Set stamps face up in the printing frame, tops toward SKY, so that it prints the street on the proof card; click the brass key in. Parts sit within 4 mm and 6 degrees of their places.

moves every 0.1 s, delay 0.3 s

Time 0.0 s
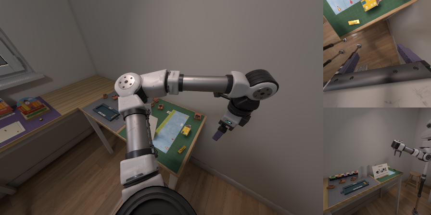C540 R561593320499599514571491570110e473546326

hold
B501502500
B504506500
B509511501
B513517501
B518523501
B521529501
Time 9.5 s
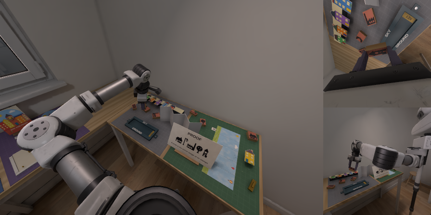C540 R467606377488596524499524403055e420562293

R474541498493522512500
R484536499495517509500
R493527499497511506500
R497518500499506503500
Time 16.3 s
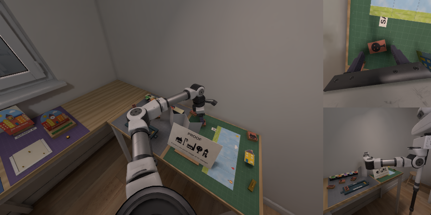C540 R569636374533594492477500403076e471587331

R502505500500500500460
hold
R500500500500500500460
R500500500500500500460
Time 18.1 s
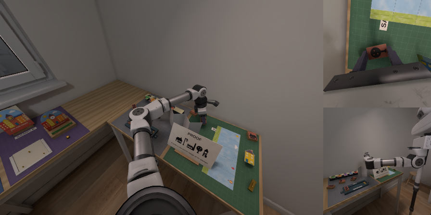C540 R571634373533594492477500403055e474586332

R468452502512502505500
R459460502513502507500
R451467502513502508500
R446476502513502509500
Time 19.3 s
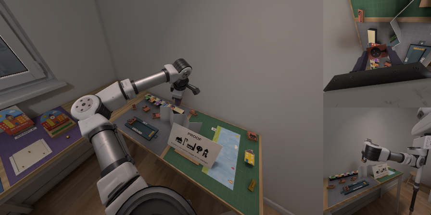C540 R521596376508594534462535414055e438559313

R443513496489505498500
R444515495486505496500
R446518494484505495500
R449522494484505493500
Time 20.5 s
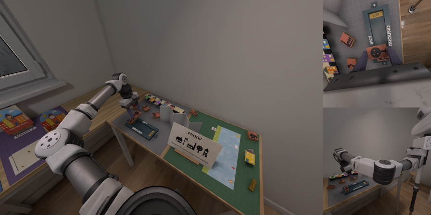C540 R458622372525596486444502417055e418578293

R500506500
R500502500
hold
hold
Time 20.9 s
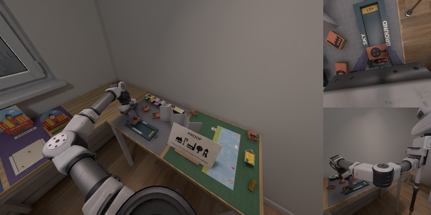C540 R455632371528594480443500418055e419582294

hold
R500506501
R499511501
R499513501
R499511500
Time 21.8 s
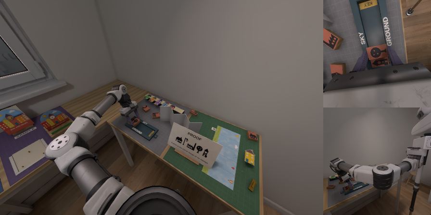C540 R455637372528594480443500418055e419585295

hold
hold
R499501501501500500521
hold
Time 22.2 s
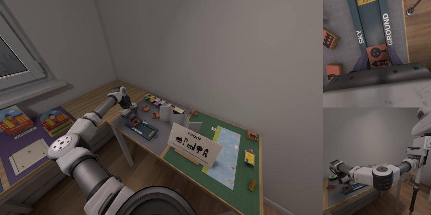C540 R454640372528594480443500418055e420586295

hold
R500501500500500500500
R500498499
R501491500
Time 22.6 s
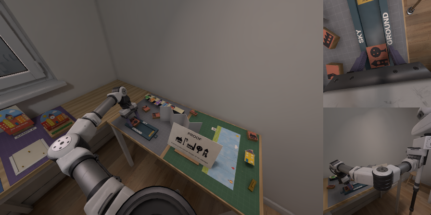C540 R453640373528594481443500418072e420586295

R503484502501501500500
R512480509505506503500
R523480516510513506500
R534486524515522509500
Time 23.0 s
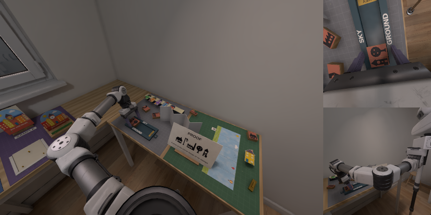C540 R454638373528594481443500418076e420585295

R540492528517529511500
R545498528511534509500
R546500526503535505500
R541503523496530503500
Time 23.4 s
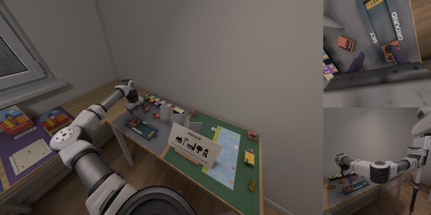C540 R464632380516598491425506434076e422580299

R534504518494522502500
R524505512496514502500
R515506507498507501500
R507506503
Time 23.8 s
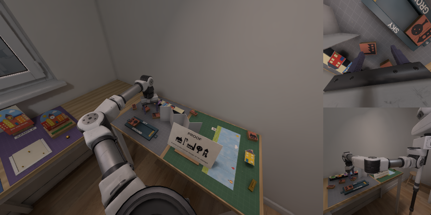C540 R482632390505599489403502475076e436577313

R503505501500501500500
hold
hold
hold
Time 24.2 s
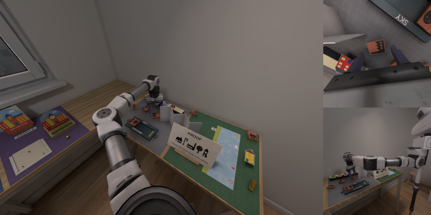C540 R488634392502599486401500484076e445577320

R500508499
R501515498
R501518498
R501515498500500500460
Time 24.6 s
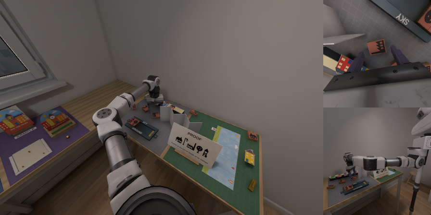C540 R488635392502599486401500485076e445578320

R501510499500500500460
R500505499500500500460
R500502500500500500460
R500500500500500500460
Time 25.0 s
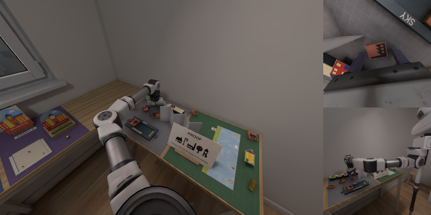C540 R488641392502599486401500485075e444581320

R500500500500500500490
R500500500500500500490
R500500500500500500490
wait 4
R500492500
R498482500501499500500
R491471499503493500500
R481468497505485500500
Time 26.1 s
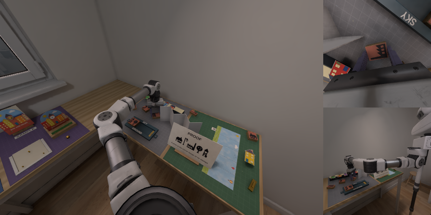C540 R488642392502599486401500485055e444581320

R466477490507476500500
R457490480507469500500
R459498467502466499500
R468500457497466498500e464507459
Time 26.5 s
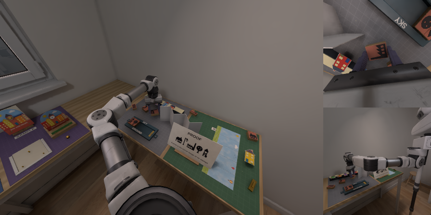C540 R485632391503599490403501475055e440576317

R477502456494472497500e471508463
R483505461493478497500
R489508472495486497500
R493508483497493498500
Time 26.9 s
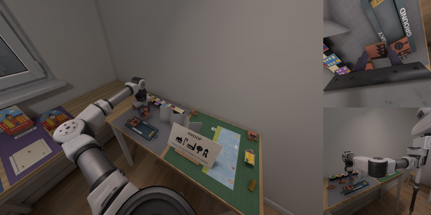C540 R469630379507600497425503434055e423577300

R497506492499497499500
R498505497499499500500
hold
hold
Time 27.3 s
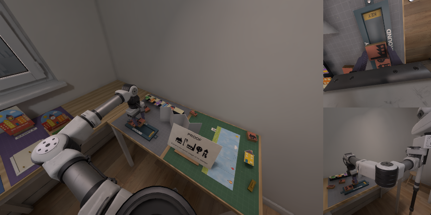C540 R463633367512599493442501419055e416580290

hold
R500506500
R500512500
R499514501
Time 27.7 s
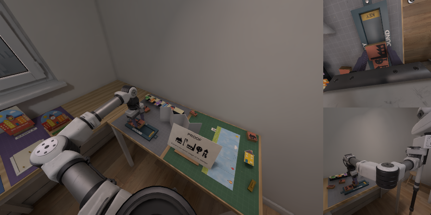C540 R463634366512599492443500418055e416581289

R499512501
R499510501
R499508501
R498506501
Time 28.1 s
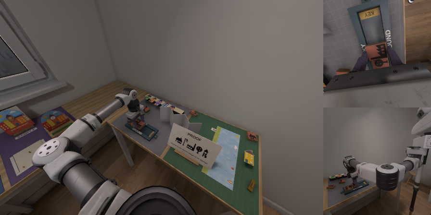C540 R462639366512599492443500418055e416583289

R498504501
R498502501
hold
hold
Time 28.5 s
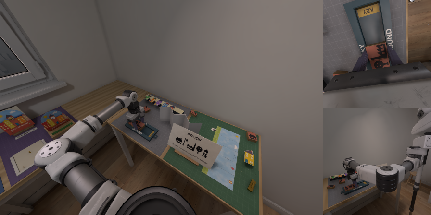C540 R462642366512599492442500418055e416584289

R499501501500500500521
hold
hold
hold
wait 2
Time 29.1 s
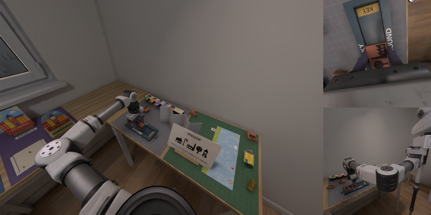C540 R462642367512599492443500418057e416585289

R501495500
R501488500
R501476500502499501500
R502464501504496501500
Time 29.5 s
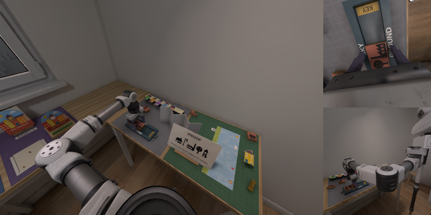C540 R461642367512599492443500418076e416585289

R506455504507492502500
R512450506509489503500
R520451509511487503500
R528454512513485503500
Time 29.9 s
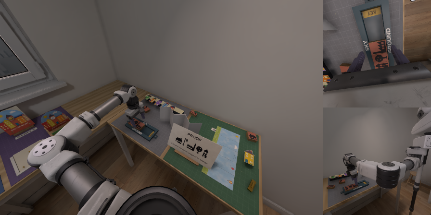C540 R462631367511599496446503416076e415580289

R536461514514484502500
R543468516514484501500
R548476517512483499500e517486523
R551483518511483497500
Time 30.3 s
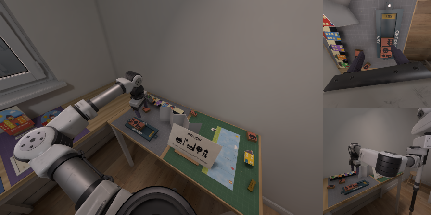C540 R472611371505599515463515408076e416569289

R552489518509482495500
R554494517506482493500
R555497516503483491500
R555500515500483489500
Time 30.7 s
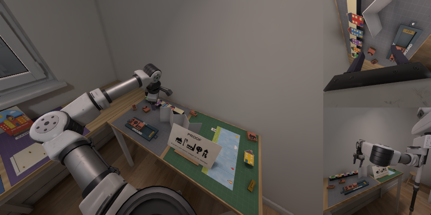C540 R492602378501595532486532406076e423562297

R555502515497483487500
R555504514495484486500
R554509514494485486500
R553514514494485487500
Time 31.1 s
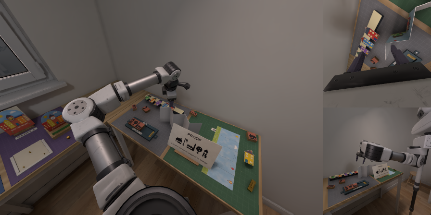C540 R515601384505594535515534407076e436559311

R551521514494486487500
R548527513494487488500e531524519
R541535512495487488500e525530515
R534542510496488490500
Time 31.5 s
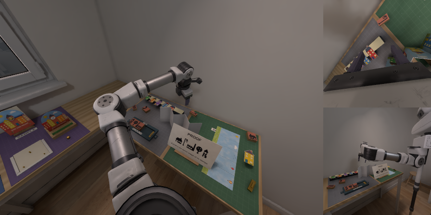C540 R537605390516594529540520411076e451563322

R525545508497490491500
R517543506498491493500
R509535504499494495500
R504524502499497497500
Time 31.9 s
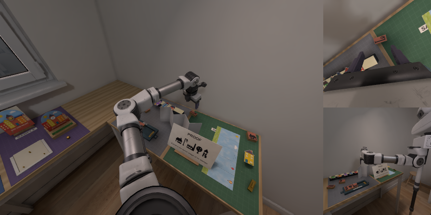C540 R554620394526593525558506419076e462574329

R501514501500498498500
R500507500
R500504500500500500500
hold
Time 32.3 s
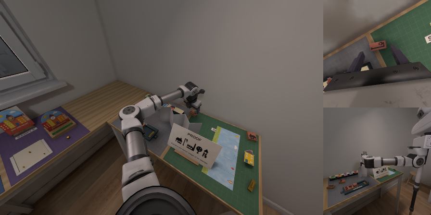C540 R557634395530592525564500423076e465583330

hold
hold
R502504501
R504509502500501500500
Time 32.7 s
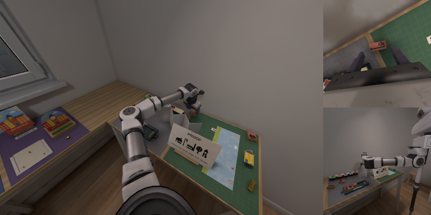C540 R557635395530592525565500424076e465584330

R506513503
R506513503
R505512503
R503509503500500500460
R502506501500501500460
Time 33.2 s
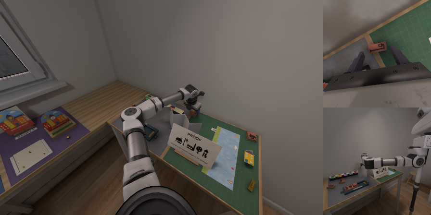C540 R559638396530592525564500423076e466586330

R501504501500500500460
hold
hold
R500500500501500500460
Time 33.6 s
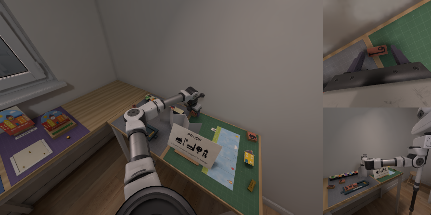C540 R560642397530592525563500423076e468588330

R500499500501500500490
R500500500500500500490
R500500500500501500490
hold
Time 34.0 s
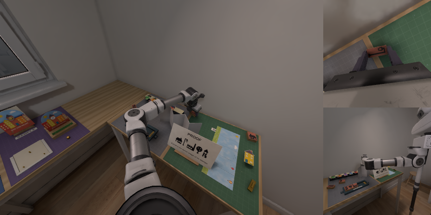C540 R561643397530592525564500423055e468588330

R500500500500500500500
hold
hold
hold
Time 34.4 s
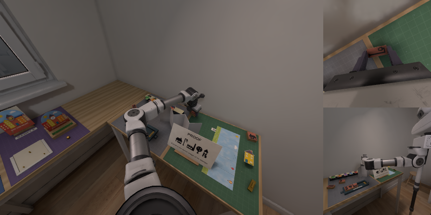C540 R561643397530592525563500423055e468588330

R500492500
R500482500500499500500
R498468499499496501500
R496459498498492502500
R491451497498487503500
R486449494498484503500
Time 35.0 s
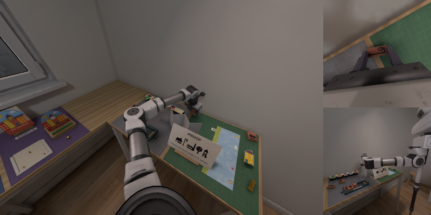C540 R560638397530592525564500424055e468586331

R477450491499481502500
R470454489499480501500
R463462486499478500500
R458469483500477499500e469483484
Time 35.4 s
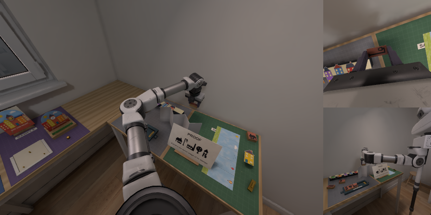C540 R556618396521594528578501437055e468574331

R453477481500476497500
R450484480500476496500
R448491479499475495500
R448496478499475494500
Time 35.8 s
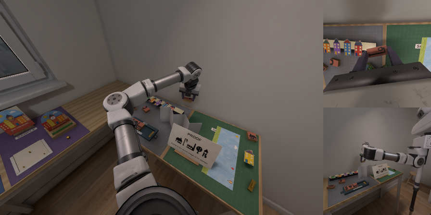C540 R540603389512593534594500465055e457564326

R448499478498475495500
R447501478497474495500
R447504477497474497500
R447507477497475498500
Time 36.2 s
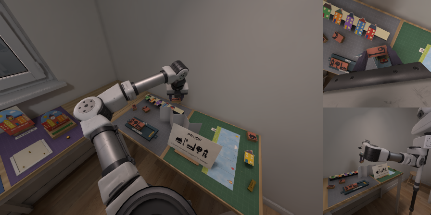C540 R518599381507593536600493501055e440562315

R448511478497475500500e475505471
R449517478496475502500e478506473
R453526480497476504500
R458533482498477505500
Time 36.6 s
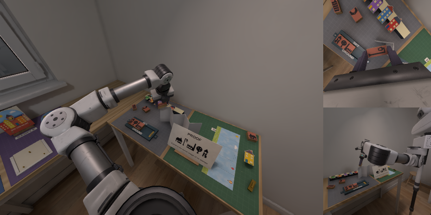C540 R496601372498594534592489537055e426562302

R465541485499479506500
R472546488500481507500
R481545492501484506500
R489539496501488505500
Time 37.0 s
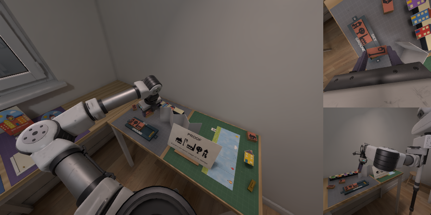C540 R477613364482595527575495566055e418565291

R495529498501493503500
R499519499501496502500
R500510500
R500505500
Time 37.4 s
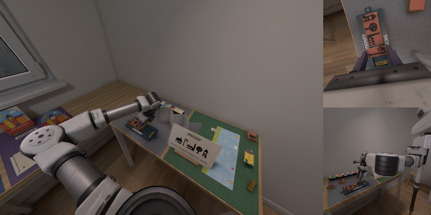C540 R470630361469592523559500580055e417570290

R500502500
hold
hold
R499505500
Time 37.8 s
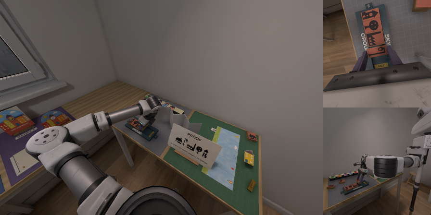C540 R470634361468592523558500582055e417572291

R499511500
R499514501
R500513501
R499510500
R499508500
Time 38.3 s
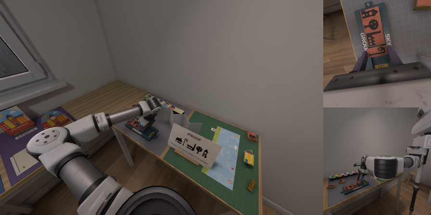C540 R469636361468592523558500582055e417573291

R498506501
R497504502
R498502502
R499501501
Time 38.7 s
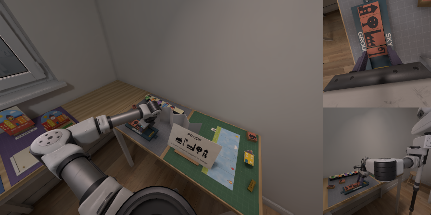C540 R469641361468592523558500582055e417575292

hold
hold
R499501501500500500521
hold
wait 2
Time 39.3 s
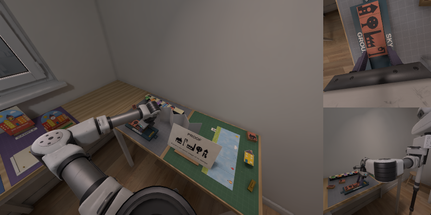C540 R469642362468592523558500582055e417576292

hold
hold
R500495500
R500488500
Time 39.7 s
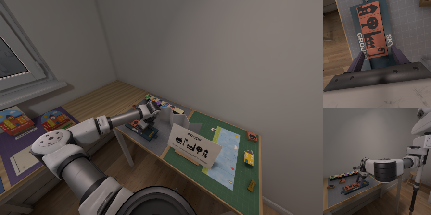C540 R468642362468592523558500582076e417576292

R501476499500500499500
R504464499500500497500
R509455499500499495500
R516450499500499494500
R524451499500500492500
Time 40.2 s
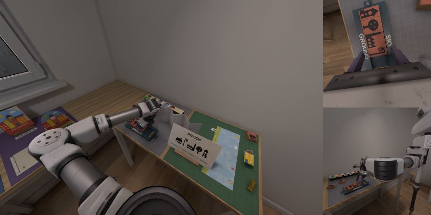C540 R468637362469592523558500582076e417574291

R533455498501500491500
R541462498502499490500
R547469498502499490500
R552476498502500490500e517497523
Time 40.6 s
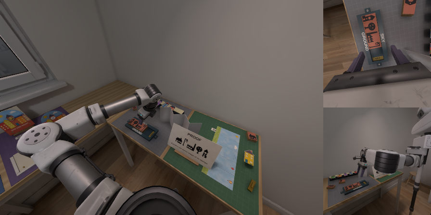C540 R475617361476595523557495582076e418566291

R555481497503500490500e519501525
R557486497503500490500e520501525
R558490497503499490500
R558494497503499490500
